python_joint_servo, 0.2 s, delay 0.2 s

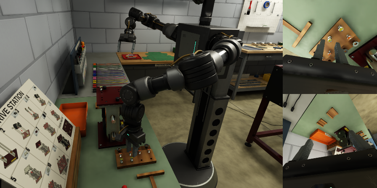R joints 119 70 -99 125 -70 19 95, 455 -333 1123, 25 40 -88, -85 53 0, 100. L joints 90 43 -118 84 -62 3 -18, 545 390 838, 0 0 -100, 49 -87 0, 28. Torso joints 763. Camera 667 950 1394, -24 -87 -43, -97 24 4
right.servo_j([2.084, 1.224, -1.727, 2.185, -1.226, 0.329, 1.653])
right.gripper.move(0.100)
left.servo_j([1.568, 0.746, -2.068, 1.471, -1.074, 0.044, -0.321])
left.gripper.move(0.028)
torso.move(0.763)

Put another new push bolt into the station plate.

left.servo_j([1.552, 0.742, -2.068, 1.462, -1.062, 0.039, -0.325])
